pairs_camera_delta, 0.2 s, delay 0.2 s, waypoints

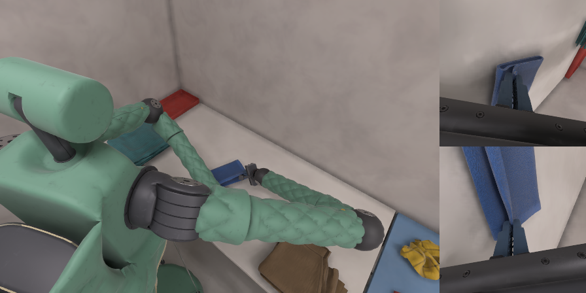R 147 148 1353, -31 0 95, -30 -95 -10, 4. L -57 222 1285, -22 -3 98, -30 -95 -10, 4. Base. Camera 1124, 0 -68 -73

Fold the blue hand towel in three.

R: position x=+0 y=-3 z=+0 rotation rx=-0.1 ry=-0.3 rz=+0.0 grip=+12 | L: position x=+0 y=-3 z=+0 rotation rx=+0.1 ry=-0.1 rz=+0.1 grip=+12 | base forward=+0 left=+0 turn_left=+0.0
